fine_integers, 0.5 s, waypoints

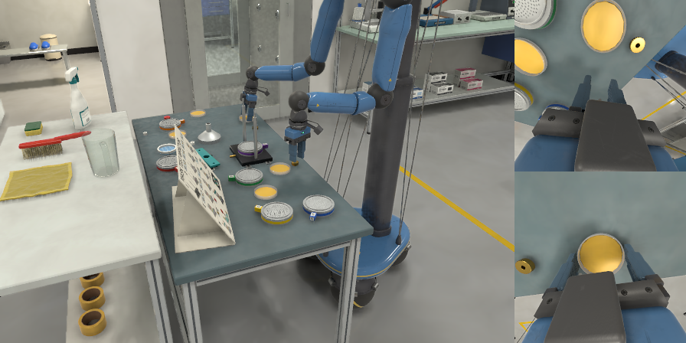R 412 -475 21, 20 0 -98, 1 -100 0, 85. L 420 178 88, 1 0 -100, -92 -40 -1, 34. Base. Camera 1031 1500 822, -28 -83 -48, -94 33 -2
41160,-47533,2065,31220,99,3093,8537,41970,17830,8841,-26227,17265,-121,3388,0,0,0

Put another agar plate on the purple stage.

41088,-42779,7459,31218,91,3105,8331,41974,17815,8826,-26227,17266,-123,3388,12,-6,2
